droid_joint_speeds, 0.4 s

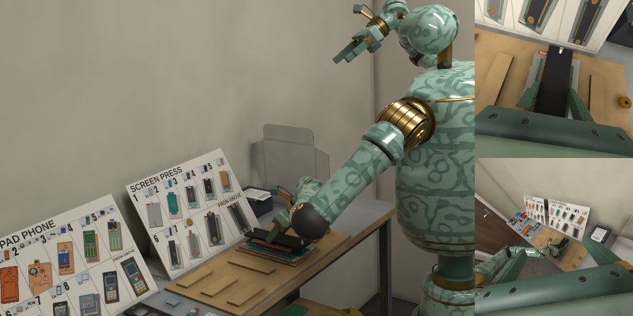R joints 105 39 -50 126 -116 92 24, 368 -35 1406, 47 68 -56, 74 -65 -17, 110. L joints 34 47 -63 116 36 -82 -88, 465 219 910, 63 1 -78, 1 -100 0, 56. Torso joints 418. Base. Camera -635 1601 1705, 64 -71 -29, -76 -64 -8

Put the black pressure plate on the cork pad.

[0.00, 0.00, 0.00, 0.00, 0.00, 0.00, 0.00, 0.00, -0.01, 0.02, 0.00, 0.02, -0.01, 0.01, 0.01, 0.57, 0.000, 0.000, 0.000, 0.000]
